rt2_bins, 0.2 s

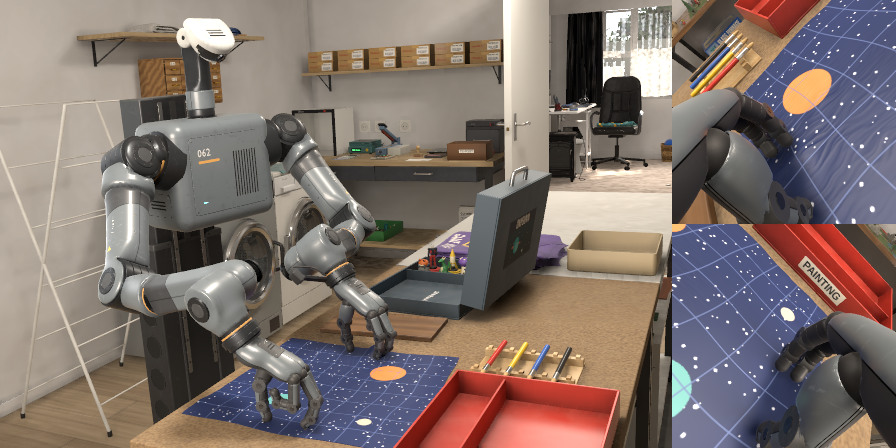R 652 -373 16, 0 -1 -100, 89 45 -1, 51, tips 16 13 123, 27 80 124, 6 81 124, -13 40 67. L 560 -74 16, 1 1 -100, -99 -12 -1, 52, tips 17 -12 123, 27 -81 124, 6 -81 124, -13 -41 66. Base. Camera 1494 -1130 546, -67 71 -19, 73 68 -5

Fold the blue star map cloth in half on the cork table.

0 128 128 127 128 128 128 136 128 132 128 128 125 128 128 125 128 128 128 128 128 128 128 128 128 128 134 128 124 128 128 131 128 128 131 128 128 128 128 128 128 128
